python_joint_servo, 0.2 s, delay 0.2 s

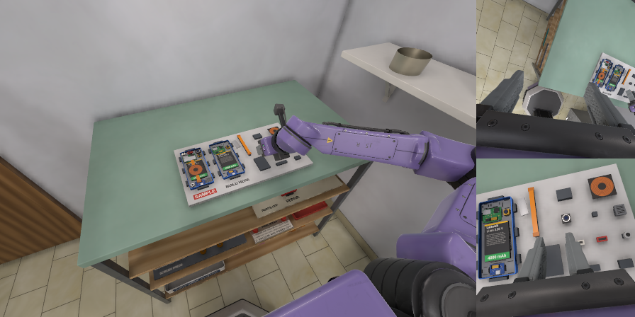R joints 111 78 68 129 38 74 39, 520 -286 65, 63 0 -78, 0 -100 0, 31. L joints 167 -9 -34 75 66 -108 -162, 506 339 384, 28 -18 -94, 17 -96 23, 94. Torso joints 635. Base. Head -22 48. Camera 123 -30 529, 62 -25 -74, -37 -93 0
right.servo_j([1.934, 1.363, 1.181, 2.260, 0.671, 1.298, 0.682])
right.gripper.move(0.031)
left.servo_j([2.907, -0.150, -0.591, 1.307, 1.156, -1.887, -2.833])
left.gripper.move(0.094)
torso.move(0.635)
base.move(0.000, 0.000, 0.000)
head.move(-0.384, 0.836)

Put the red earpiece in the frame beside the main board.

right.servo_j([1.945, 1.524, 1.157, 2.174, 0.768, 1.182, 0.472])
left.servo_j([2.907, -0.150, -0.592, 1.308, 1.156, -1.886, -2.834])
